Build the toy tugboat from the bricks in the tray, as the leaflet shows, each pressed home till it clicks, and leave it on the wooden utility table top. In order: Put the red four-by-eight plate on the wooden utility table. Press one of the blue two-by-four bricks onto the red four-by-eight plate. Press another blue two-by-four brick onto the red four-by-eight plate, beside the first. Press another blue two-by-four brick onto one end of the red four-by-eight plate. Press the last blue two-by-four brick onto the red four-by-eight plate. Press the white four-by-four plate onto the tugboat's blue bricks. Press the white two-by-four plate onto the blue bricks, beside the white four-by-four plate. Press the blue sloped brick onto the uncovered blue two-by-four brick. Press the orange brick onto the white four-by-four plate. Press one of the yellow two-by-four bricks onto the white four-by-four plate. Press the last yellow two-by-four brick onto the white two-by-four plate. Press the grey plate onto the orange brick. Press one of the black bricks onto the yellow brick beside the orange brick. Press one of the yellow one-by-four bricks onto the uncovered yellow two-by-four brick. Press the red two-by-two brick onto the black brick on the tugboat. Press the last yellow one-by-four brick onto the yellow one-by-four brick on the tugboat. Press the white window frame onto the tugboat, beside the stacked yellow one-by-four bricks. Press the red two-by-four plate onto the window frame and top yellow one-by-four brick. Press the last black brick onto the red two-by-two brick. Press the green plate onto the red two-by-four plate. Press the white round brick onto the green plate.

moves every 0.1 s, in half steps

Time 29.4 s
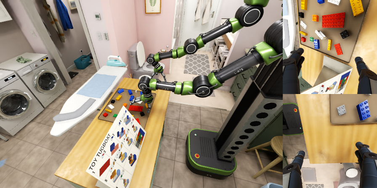C540 R534687524500600500403500524126t500425646i512574647m488574647e597601511 L490681426454588512585548478126t500575645i512426647m488426647e585618402

R506496499 L503498500
R502494518504508505500 L507498497499510504500
R497492549505522513500 L515498493499528512500
R495488590510540524500 L529494486497550522500
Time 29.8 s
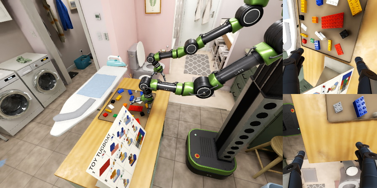C540 R533687529497600502405496530126t500425646i512574647m488574647e598602512 L490681425452586515582550472126t500575645i512426647m488426647e586620401

R497482625512558531500 L545490478492568529500
R505472648514568535500 L567484472486582530500
R514466660513574536500 L586480463480588528500
R527460659512574535500 L604476454474590523500
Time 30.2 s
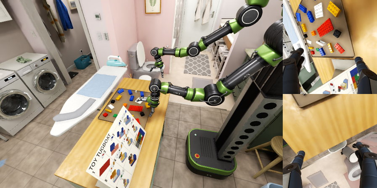C540 R533683552481597513425477562126t500425646i512574647m488574647e608611520 L500678421449580532552558437126t500575645i512426647m488426647e602631396

R539454655511576533500 L620472445469588520500
R552448650510574531500 L632468439464582513500
R567444644510574531500 L638466434461576509500
R581440634507574532500 L640464431460568504500
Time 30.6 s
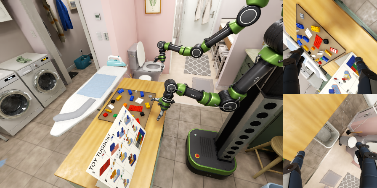C540 R541675577473592528461462584126t500425646i512574647m488574647e620618528 L521673412459583537512545412126t500575645i512426647m488426647e622640391

R593436625505572531500 L639464429461562499500
R604432613502572531500 L637460428462556495500
R613430603501570530500 L634458429461552492500
R624428588499570529500 L634456429463548491500
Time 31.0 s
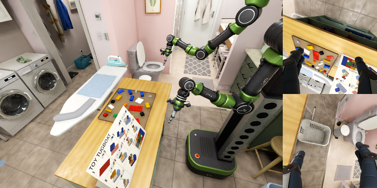C540 R557664597471587541505459591126t500425646i512574647m488574647e633625531 L544667400471591529483525405126t500575645i512426647m488426647e640643387

R632426577499568529500 L633454428462544488500
R638424561497566528500 L630452428463538486500
R644424546496564529500 L623450431466534486500
R647422531495562528500 L609454440470530486500
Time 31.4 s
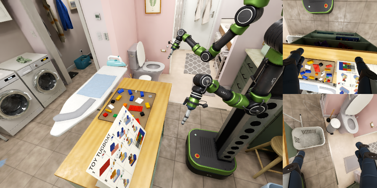C540 R580652607475583549544464583126t500425646i512574647m488574647e646631530 L565659388483597515464508407126t500575645i512426647m488426647e655643385

R650422516495560528500 L589462451477524488500
R649420501495558528500 L559474466484516491500
R650420486494558530500 L531486480
R643420472494554530500 L511494491
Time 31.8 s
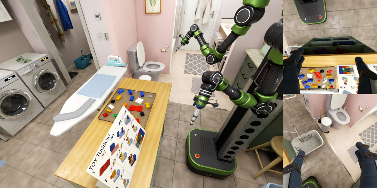C540 R604639608478581554573477564126t500425646i512574647m488574647e658636524 L574655383488599508456502410126t500575645i512426647m488426647e663641384

R637422460493550527500
R616432455494542523500
R593444456494534518500
R563462466496524512500
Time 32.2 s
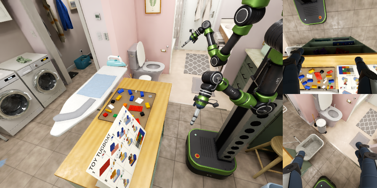C540 R622628601480580556588490546126t500425646i512574647m488574647e666639518 L574655383488599508456502410126t500575645i512426647m488426647e663641384

hold
R514492490
hold
R501498498500500500500
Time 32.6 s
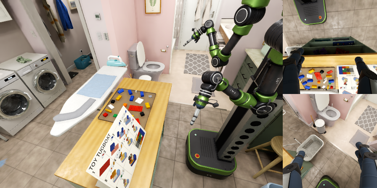C540 R625627600481580556590491542126t500425646i512574647m488574647e667640516 L574655383488599508456502410126t500575645i512426647m488426647e663641384

hold
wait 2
R505498496 L505498496
R505496496
hold
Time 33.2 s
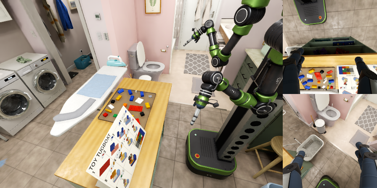C540 R625627600481580556590492542126t500425646i512574647m488574647e667640516 L574655383488599508456502410126t500575645i512426647m488426647e663641384

hold
L502500497
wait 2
B501500501
B504501507
B510504517
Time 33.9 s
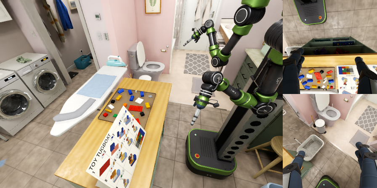C540 R624626600481580556590492543126t500425646i512574647m488574647e666640516 L575655382488599508456502410126t500575645i512426647m488426647e663641384

B518507529
B525509540
B531512551
B536514560
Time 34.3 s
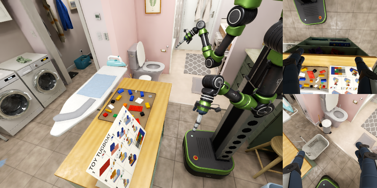C540 R598626591474580554585492552126t500425646i512574647m488574647e648640513 L572655370487599506466502406126t500575645i512426647m488426647e659641381

B541517568
B545518574
R502498497 B548520579
B549520582
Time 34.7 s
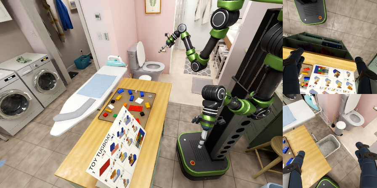C540 R547627568464580547572492569126t500425646i512574647m488574647e614640501 L567655346486599504486502401126t500575645i512426647m488426647e651641375

B549521583
B549521583
B548521580
B546519576
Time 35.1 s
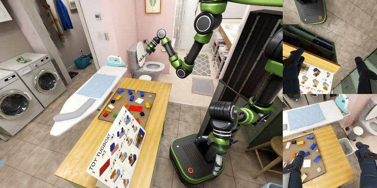C540 R498627529454580538554491584126t500425646i512574647m488574647e578640480 L570655317486599500510502401126t500575645i512426647m488426647e645641366

B542517570
B538515563
B532513554
B526510544
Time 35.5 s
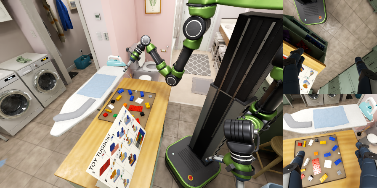C540 R467627490448580529538491592126t500425646i512574647m488574647e555640457 L576655296486599498528502404126t500575645i512426647m488426647e642641358

R506498502499500502500 B520507533
B513504522
B506502510
hold
